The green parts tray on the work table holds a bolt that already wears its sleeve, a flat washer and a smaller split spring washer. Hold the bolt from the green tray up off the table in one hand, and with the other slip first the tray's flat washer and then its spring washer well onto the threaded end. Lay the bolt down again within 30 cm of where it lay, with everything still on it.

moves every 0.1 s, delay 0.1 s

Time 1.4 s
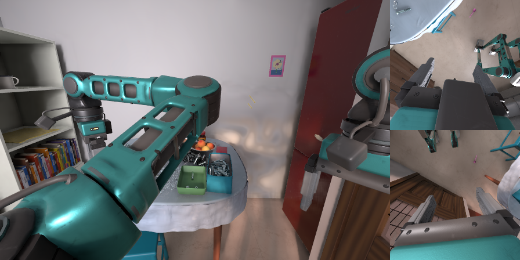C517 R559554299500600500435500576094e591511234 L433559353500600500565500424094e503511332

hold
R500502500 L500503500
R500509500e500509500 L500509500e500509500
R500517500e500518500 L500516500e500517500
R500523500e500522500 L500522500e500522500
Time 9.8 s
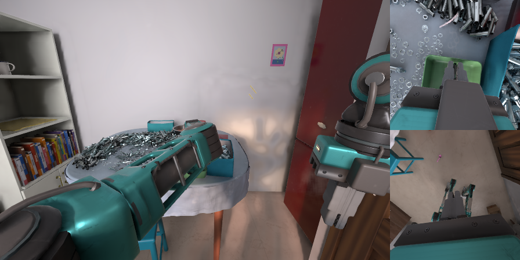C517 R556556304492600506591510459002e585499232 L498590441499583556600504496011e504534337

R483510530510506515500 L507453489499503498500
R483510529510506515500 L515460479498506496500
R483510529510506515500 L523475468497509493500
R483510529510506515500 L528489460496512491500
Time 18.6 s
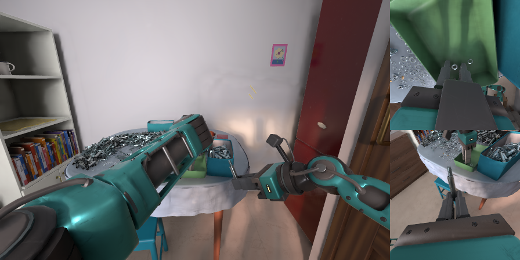C517 R530571350439550561570500571010e585548246 L493598413497600500584503445025e499532340

L500504500
hold
hold
hold
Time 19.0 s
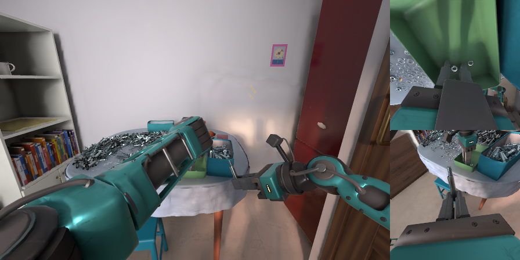C517 R530571350439550561570500571010e585548246 L493600413497600501584503445025e499533340

L500501500
L500501500500500500497
hold
hold
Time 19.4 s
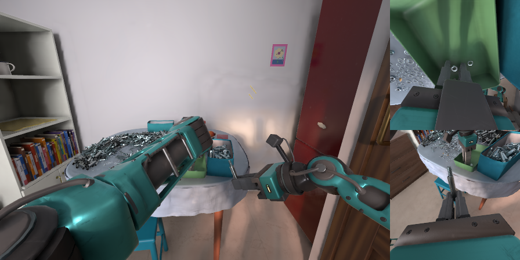C517 R530571350439550561570500571010e585548246 L493600413497600501584502445021e498533340

L500501500500500500497
hold
L499501500500500500497
hold
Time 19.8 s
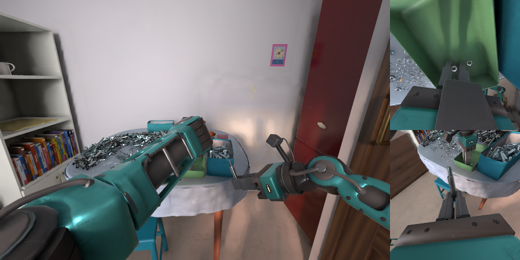C517 R530571350439550561570500571010e585548246 L493600413498600501584502445015e499533340

L500501500500500501497
hold
hold
L500501500500500500496
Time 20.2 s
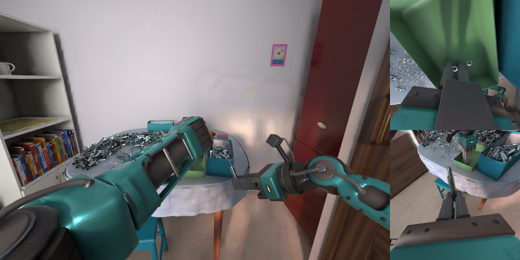C517 R530571350439550561570500571010e585548246 L493600413497600501584503445014e499533340

L500500500500500500509
L500499500
L500496500
L500484500
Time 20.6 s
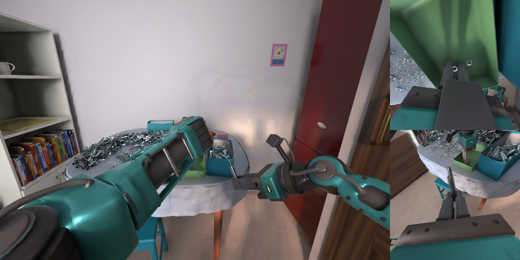C517 R530571350439550561570500571010e585548246 L493599413497600501584503445015e499533340

L500472500
L501460498499500499500
L504452494498500498500
L511453482497502496500
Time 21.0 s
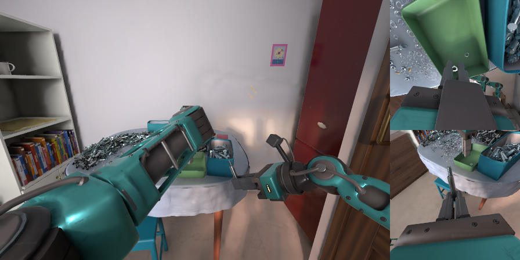C517 R530571350439550561570500571010e585548246 L494585412498600500584502445015e499527339

L518460470495503493500e515464481
L525470462492504491500e515466478
L528478457491505489500
L530481454491506488500
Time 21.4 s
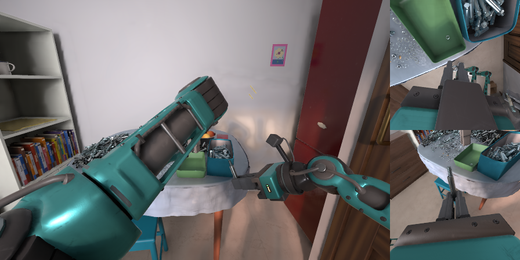C517 R530571350439550561570500571010e585548246 L502569398509599491580487442015e504512331

L530481453490506488500
L529482453490505489500
L530482454490505488500
L531481453490505488500e506479475
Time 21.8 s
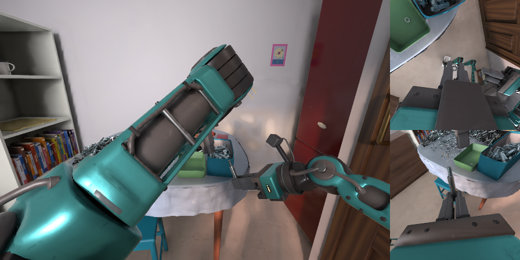C517 R530571350439550561570500571010e585548246 L515561378525594477571465439015e511501320

L529483456491505489500e505481475
L525489465494504493500e508488477
L521496475e509494481
L512500487e506498489
